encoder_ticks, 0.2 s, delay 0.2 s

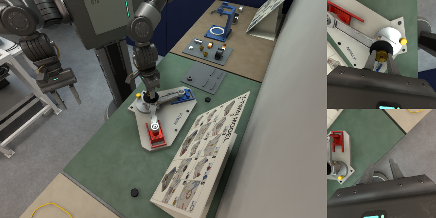R joints 131 52 -120 140 -73 -6 -1, 452 -336 199, 41 -3 -91, -8 -100 0, 44. L joints 116 -10 -124 87 -52 28 -86, 509 -33 117, 0 0 -100, -100 8 0, 30. Torso joints 724. Base. Camera 984 -255 705, -51 31 -81, 55 84 -3
3543,2643,679,3642,1214,1982,2034,44,3372,1930,633,3037,1459,2364,1069,30,724,0,0,2048

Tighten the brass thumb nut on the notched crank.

3543,2642,679,3644,1214,1982,2035,44,3374,1928,628,3039,1465,2365,509,0,724,0,0,2048
